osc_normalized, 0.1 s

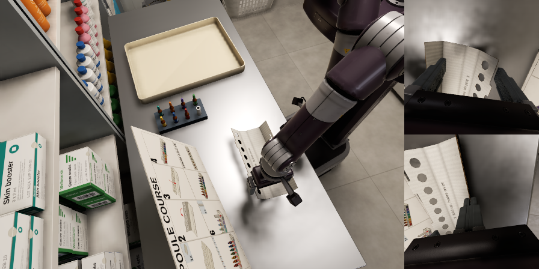R 434 136 40, 47 -11 -87, -85 21 -49, 0. L 550 226 59, -1 1 -100, 97 -23 -1, 94. Base. Camera 772 361 794, -16 -46 -87, -87 48 -9

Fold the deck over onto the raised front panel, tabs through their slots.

[0.000, 0.000, 0.000, 0.000, 0.000, 0.000, 1.00, -0.006, 0.002, 0.003, 0.000, 0.000, 0.000, -1.00, 0.000, 0.000, 0.000]
